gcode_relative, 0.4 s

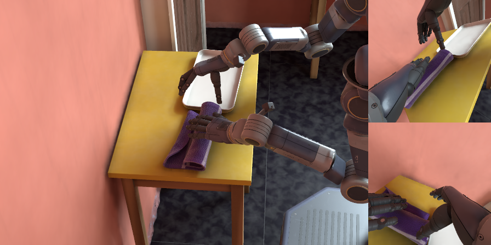R 528 -34 849, 18 31 -93, 98 1 19, 96, tips 15 -12 123, 21 106 124, 4 107 125, -13 107 122, -27 101 104. L 445 82 781, 11 -23 -97, -88 44 -20, 29, tips 55 -104 75, 26 -143 97, 4 -153 102, -18 -145 97, -40 -120 89. Base. Camera 224 1228 2008, 20 -69 -70, -97 -21 -7

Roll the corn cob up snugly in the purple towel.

T1 G91 G1 X0.1 Y0.3 Z-0.1 A0.0 B0.0 C0.0 S95.8
T2 G91 G1 X-24.1 Y1.4 Z-26.5 A0.0 B-1.0 C0.2 S29.2
